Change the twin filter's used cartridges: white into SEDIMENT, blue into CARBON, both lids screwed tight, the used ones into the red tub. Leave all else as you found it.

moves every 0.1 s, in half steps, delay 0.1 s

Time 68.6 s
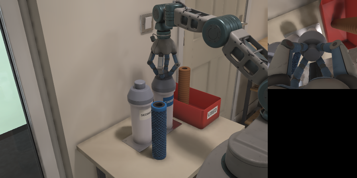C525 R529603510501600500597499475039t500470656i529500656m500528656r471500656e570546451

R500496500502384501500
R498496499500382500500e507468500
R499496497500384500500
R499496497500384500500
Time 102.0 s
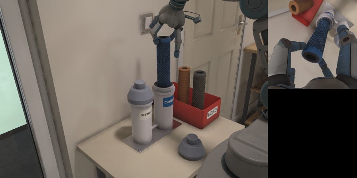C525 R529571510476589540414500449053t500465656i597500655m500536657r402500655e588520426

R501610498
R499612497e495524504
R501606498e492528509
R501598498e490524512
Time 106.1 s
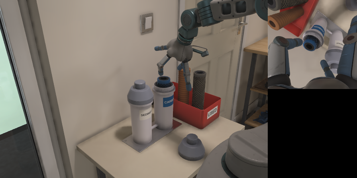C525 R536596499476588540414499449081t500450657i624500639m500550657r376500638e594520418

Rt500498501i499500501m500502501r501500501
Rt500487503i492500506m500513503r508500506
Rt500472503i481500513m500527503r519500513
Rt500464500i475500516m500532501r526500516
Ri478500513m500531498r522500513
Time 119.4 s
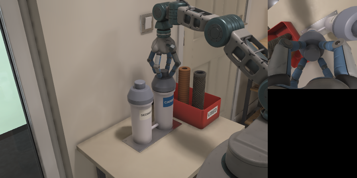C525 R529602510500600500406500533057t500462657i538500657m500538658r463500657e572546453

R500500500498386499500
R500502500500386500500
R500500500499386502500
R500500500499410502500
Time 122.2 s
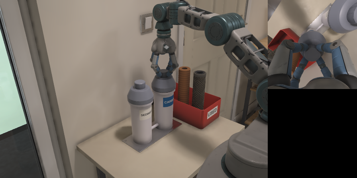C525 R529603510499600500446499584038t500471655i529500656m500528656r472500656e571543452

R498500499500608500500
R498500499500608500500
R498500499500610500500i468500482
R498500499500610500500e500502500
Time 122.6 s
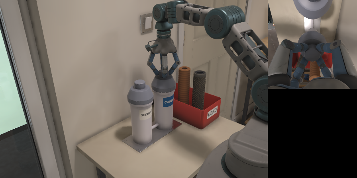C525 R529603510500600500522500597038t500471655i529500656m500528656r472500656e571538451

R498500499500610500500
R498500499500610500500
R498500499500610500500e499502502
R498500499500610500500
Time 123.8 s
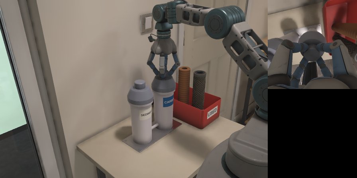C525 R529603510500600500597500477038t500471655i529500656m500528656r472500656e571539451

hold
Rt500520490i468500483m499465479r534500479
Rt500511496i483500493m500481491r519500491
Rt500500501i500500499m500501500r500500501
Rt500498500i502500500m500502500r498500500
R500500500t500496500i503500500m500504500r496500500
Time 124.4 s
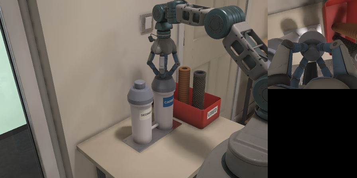C525 R529603510500600500597500475041t500470656i531500656m500530656r471500657e571539451

Rt500489500i510500500m500511500r488500500
Rt500487501i514500501m500515501r486500501
Rt500491501i510500501m500510501r490500501
Rt500496501
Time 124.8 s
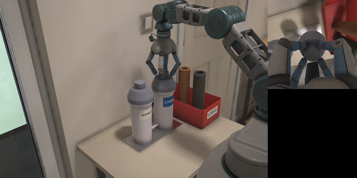C525 R529603510500600500596500472065t500458657i541500657m500542657r459500657e571539451

Rr498500500
hold
R500488500r499500500
R500466500
R509452489505496503500
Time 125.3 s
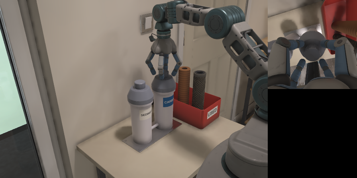C525 R529601510500600500596500471069t500456657i544500657m500544657r456500657e571538451

R527452470513488509500e548448440
R544458454522482514500e575444413
R547462449526480515500e581448400
R542468453525480513500
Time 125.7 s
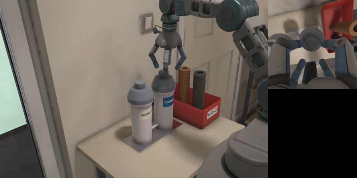C525 R535592504493599511598509481069t500456657i544500657m500544657r456500657e583528435

R537472457525478513500
R537472462526480512500
R537474462527480513500
R532476466527480510500
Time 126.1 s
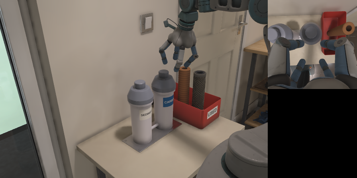C525 R543586495481594528598520498069t500456657i544500657m500544657r456500657e597520415

R531478467527482510500
R522484476522486507500
R511492486
R501498498
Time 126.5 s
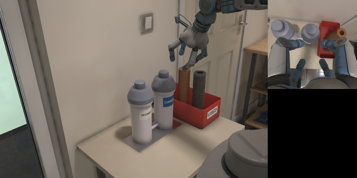C525 R548582490472586541596525514069t500456657i544500657m500544657r456500657e604517402

hold
hold
hold
hold
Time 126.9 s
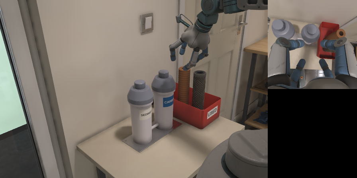C525 R548582490472587541596525514069t500456657i544500657m500544657r456500657e604517402

hold
hold
hold
hold
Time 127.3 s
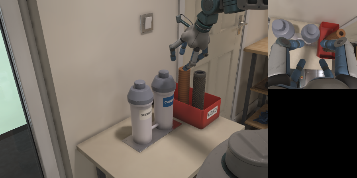C525 R548582490472587541596525514069t500456657i544500657m500544657r456500657e604517402

hold
hold
hold
hold
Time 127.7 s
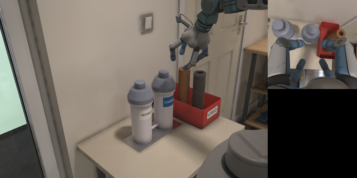C525 R548582490472587541596525514069t500456657i544500657m500544657r456500657e604517402

done
